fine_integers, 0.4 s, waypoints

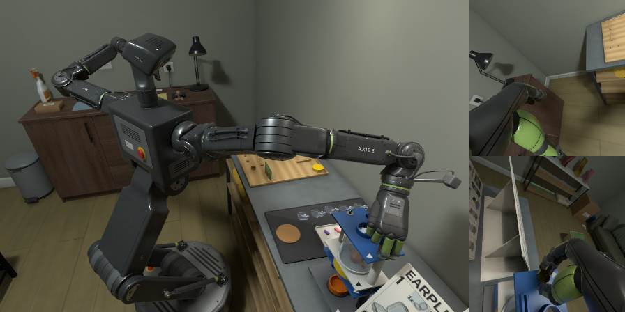R 120 -769 275, 0 3 -100, -95 -31 -1, 17, tips 14 31 124, 24 63 125, 6 62 125, -10 42 57, -22 41 51. L 312 483 385, 0 0 -100, -100 0 0, 96, tips 15 12 123, 21 -106 124, 4 -106 125, -13 -107 122, -28 -104 102. Base. Camera -416 -793 815, 61 57 -55, 67 -74 -3
11992,-76945,27490,-25280,18307,282,1687,1413,3092,12392,2415,6333,12529,643,6226,12494,-964,4164,5680,-2155,4073,5138,31226,48252,38546,-22215,22208,-11,9600,1504,1199,12309,2110,-10565,12424,399,-10619,12530,-1255,-10690,12154,-2815,-10436,10222,0,0,0

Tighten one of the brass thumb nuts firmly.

11887,-77125,27530,-25453,17920,237,1716,1389,2927,12397,2392,6504,12533,651,6421,12495,-1018,4215,5640,-2120,4074,5124,31218,48160,38569,-22219,22216,-4,9600,1500,1196,12309,2112,-10563,12425,399,-10617,12531,-1257,-10691,12154,-2817,-10435,10223,41,50,1
